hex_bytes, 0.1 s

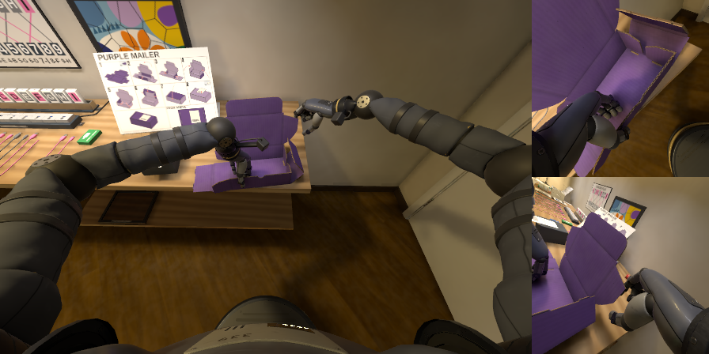R 118 429 557, -37 92 16, -64 -37 67, 20, tips 15 22 125, 16 71 125, 6 44 75, -10 40 66, -21 39 60. L -75 531 395, -2 92 -40, -22 -39 -89, 34, tips 18 -35 123, 21 -85 125, 4 -84 125, -13 -85 122, -28 -87 109. Base. Head 0 52. Camera 1362, 0 79 62, 100 0 0

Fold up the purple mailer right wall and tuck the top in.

8247C67EF800800800CA58008008008008008008008008008008008008008008008008008008008008008FE800800800800800800800800800800800800800800800800800800800800
